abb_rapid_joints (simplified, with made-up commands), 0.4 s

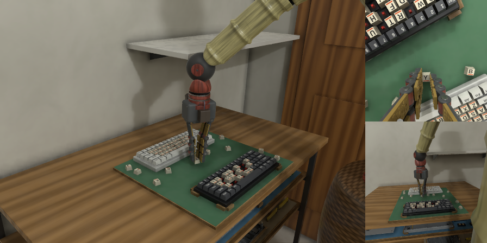R joints -36 13 32 90 0 45 -128, 490 337 51, 0 0 -100, 26 96 0, 14. Torso joints 95. Camera -173 912 512, 73 -57 -37, -61 -79 2
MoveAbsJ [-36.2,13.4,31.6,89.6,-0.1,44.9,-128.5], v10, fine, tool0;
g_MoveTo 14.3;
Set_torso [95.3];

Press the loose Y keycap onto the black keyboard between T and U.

MoveAbsJ [-36.7,8.8,31.3,93.2,0.6,46.6,-95.5], v100, fine, tool0;
g_MoveTo 11.0;
